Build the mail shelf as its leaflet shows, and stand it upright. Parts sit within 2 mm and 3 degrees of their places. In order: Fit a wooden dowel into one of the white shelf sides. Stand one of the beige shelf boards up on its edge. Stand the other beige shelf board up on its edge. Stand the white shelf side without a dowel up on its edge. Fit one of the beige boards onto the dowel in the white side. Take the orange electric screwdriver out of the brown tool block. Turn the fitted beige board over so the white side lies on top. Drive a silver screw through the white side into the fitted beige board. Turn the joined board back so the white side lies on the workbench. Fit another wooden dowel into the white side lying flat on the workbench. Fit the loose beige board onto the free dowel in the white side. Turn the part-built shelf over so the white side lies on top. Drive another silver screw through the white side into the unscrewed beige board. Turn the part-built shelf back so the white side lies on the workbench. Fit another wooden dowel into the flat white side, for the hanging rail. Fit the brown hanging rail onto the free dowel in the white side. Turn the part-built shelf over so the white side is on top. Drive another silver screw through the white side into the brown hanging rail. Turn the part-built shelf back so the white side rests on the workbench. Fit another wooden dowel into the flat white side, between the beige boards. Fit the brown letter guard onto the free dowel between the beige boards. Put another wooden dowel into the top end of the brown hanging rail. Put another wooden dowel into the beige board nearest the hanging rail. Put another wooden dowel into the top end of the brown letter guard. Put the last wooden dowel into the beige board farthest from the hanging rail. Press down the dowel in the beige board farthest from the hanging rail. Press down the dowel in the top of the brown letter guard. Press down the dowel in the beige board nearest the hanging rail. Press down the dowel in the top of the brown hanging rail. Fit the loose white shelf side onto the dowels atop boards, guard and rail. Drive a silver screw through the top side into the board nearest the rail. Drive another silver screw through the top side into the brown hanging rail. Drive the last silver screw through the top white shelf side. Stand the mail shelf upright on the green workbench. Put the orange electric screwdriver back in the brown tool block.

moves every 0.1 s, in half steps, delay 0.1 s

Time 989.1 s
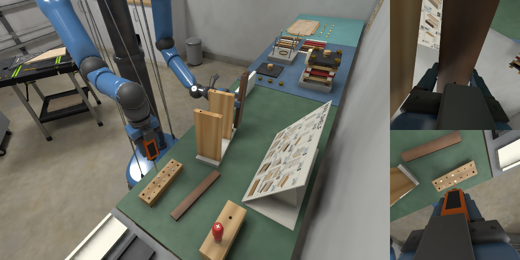C545 R453639366500600500424500436046e401590426 L546646437588500453547514587075e455607523

L485502494514508492500
hold
hold
hold
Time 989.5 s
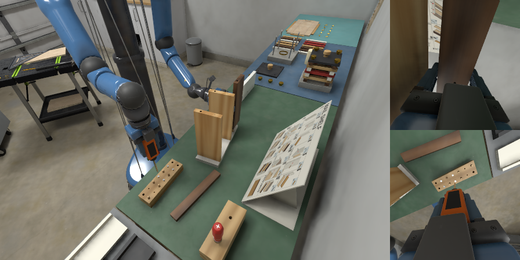C545 R453639366500600500424500436046e401590426 L542647435585501447553500585075e455607525

hold
R499496502
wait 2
R497512501 L497506498
R497526498 L496514495499500497500
R497526498 L497516498
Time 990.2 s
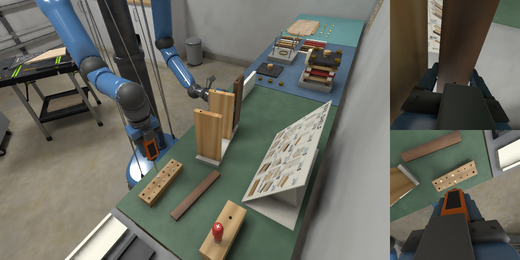C545 R453640366500600500424500436046e401590426 L542647435585500447553500585075e455607524

R498518499 L500514500
R500516500 L500514500
R499512502 L499512502
R499508502 L499508502
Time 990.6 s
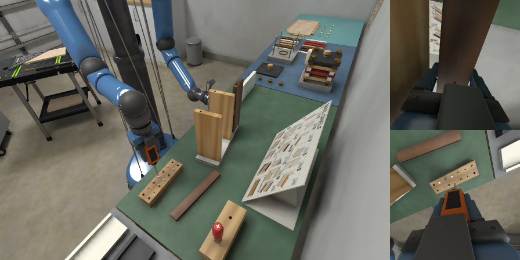C545 R452646365500600500424500436046e401590426 L541651434585499447553500585075e456607522

L500506500
hold
hold
hold
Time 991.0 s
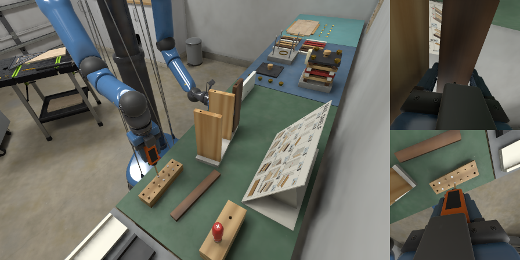C545 R452646365500600500424500435046e401590426 L541652435585499447553500585075e457607522

hold
hold
hold
R499480502 L500514500502496501500
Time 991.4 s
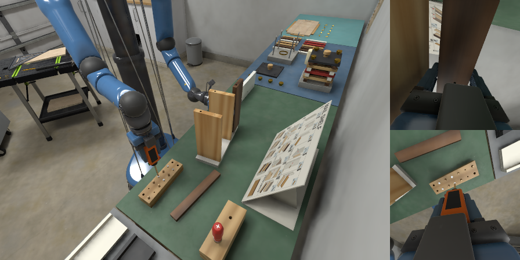C545 R452646365500600500424500435046e401590426 L541652435585499447553500585075e457607522

R499456502 L499524502502492501500
R501442498 L499528502500492500500
R505436496 L499534502500492500500
R515424479502502501500 L498538503502492504500
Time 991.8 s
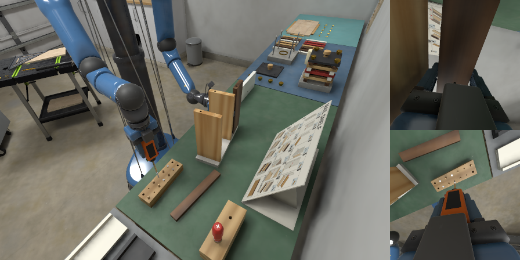C545 R452640366500600500424500436046e401590426 L541653435587499450550500587075e459608520

R525414457 L498540503504492505500
R530408441501504503500 L498538503
R530408437502504504500
R530404437 L498534503
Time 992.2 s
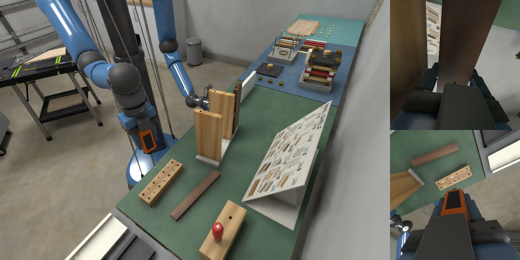C545 R455620358499600500422500437046e407581418 L541655435590495456544500590075e461609517

R528400440500502500500
R526398443498504499500
R523396449498504499500
R521396452498504499500
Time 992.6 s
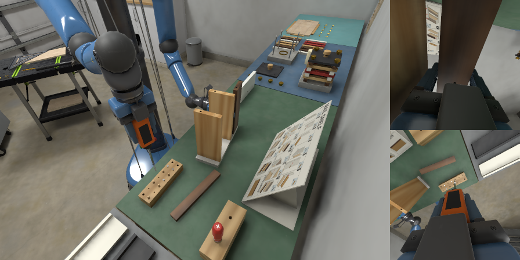C545 R460598345499600501421500439046e415561405 L541655435590495456544500590075e461609517

R518398457
R513418466498502499500
R510442476497502498500
R508472486
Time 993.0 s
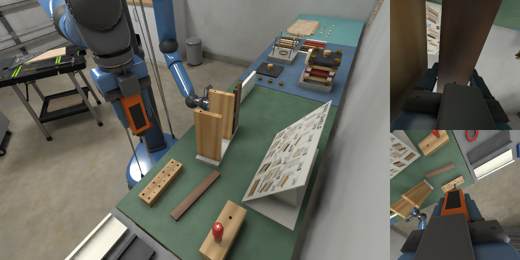C545 R463577337500600500420500441046e418541398 L541655435590495456544500590075e461609517

R507492492
hold
hold
hold
hold
